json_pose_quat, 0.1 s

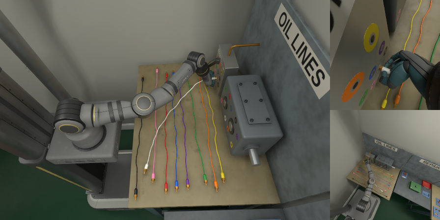R 649 320 44, 55 64 -54, -2 -64 -77, 1, tips 12 30 89, 16 49 91, 6 38 52. Base. Camera 430 -354 810, -5 54 -84, 100 -1 -7
{"arm": {"position": [0.649, 0.320, 0.044], "rotation": [0.405, -0.868, 0.129, -0.257], "gripper": 0.001, "thumb": [0.012, 0.030, 0.089], "index": [0.016, 0.049, 0.091], "middle": [0.006, 0.038, 0.052]}, "base": [0.000, 0.000, 0.000]}

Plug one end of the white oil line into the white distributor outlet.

{"arm": {"position": [0.651, 0.319, 0.045], "rotation": [0.406, -0.867, 0.127, -0.258], "gripper": 0.000, "thumb": [0.014, 0.038, 0.085], "index": [0.018, 0.040, 0.086]}}
